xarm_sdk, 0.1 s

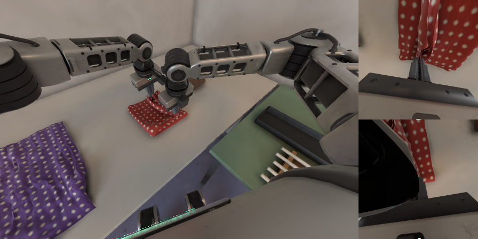R 435 -107 853, 21 -1 -98, 39 -92 9, 2. L 568 -30 852, 21 -2 -98, -39 92 -10, 3. Base. Head -17 52. Camera 112 -23 1213, 59 -18 -78, -30 -96 0
right.set_servo_cartesian([434.6, -107.0, 853.4, 174.6, -10.7, 24.0])
right.set_gripper_position(14)
left.set_servo_cartesian([568.2, -30.3, 852.4, -174.2, 10.6, -155.9])
left.set_gripper_position(23)
base.move(0.0, 0.0, 0.0)
head.move(-17.2, 51.5)

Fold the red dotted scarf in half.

right.set_servo_cartesian([437.3, -113.2, 839.0, 174.2, -11.1, 24.0])
right.set_gripper_position(6)
left.set_servo_cartesian([571.2, -36.0, 838.9, -173.9, 11.1, -155.9])
left.set_gripper_position(32)
